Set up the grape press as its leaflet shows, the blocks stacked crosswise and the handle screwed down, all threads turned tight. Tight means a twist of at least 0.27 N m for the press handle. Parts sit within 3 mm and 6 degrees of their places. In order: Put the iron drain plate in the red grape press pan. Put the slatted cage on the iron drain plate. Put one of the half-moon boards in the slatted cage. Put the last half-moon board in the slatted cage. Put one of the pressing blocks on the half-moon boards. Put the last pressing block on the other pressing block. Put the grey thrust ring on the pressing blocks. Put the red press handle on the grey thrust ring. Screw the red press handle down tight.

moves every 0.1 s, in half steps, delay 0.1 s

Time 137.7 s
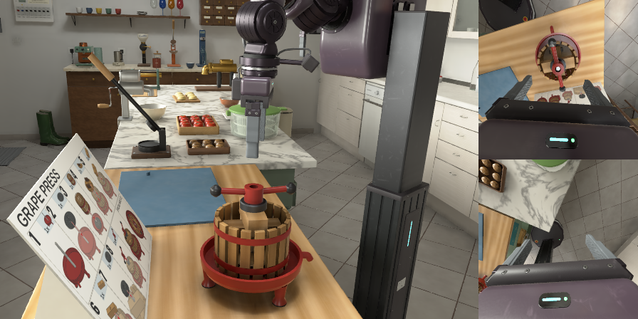C518 R572530674500600500576500565110e646445670 L507555434500600500485500401110e487464501

hold
hold
hold
hold
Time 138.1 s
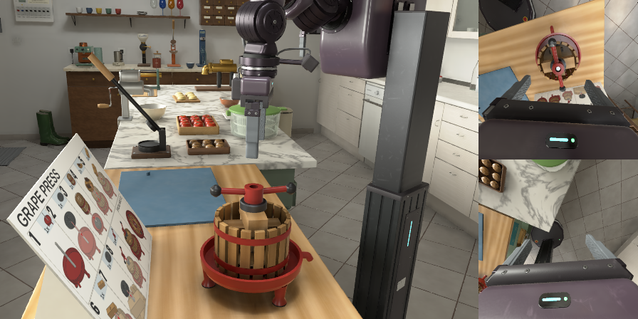C518 R572530674500600500576500565110e646445670 L507555434500600500485500401110e487464501

hold
hold
hold
hold
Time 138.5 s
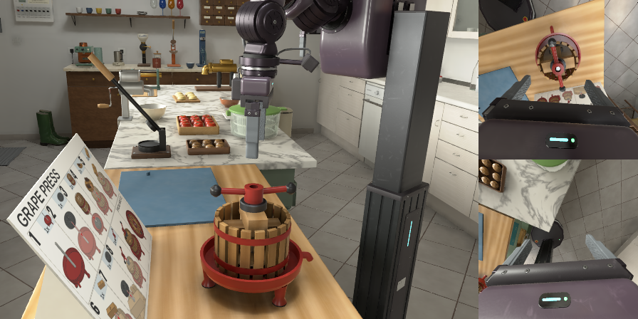C518 R572530674500600500576500565110e646445670 L507555434500600500485500401110e487464501

done
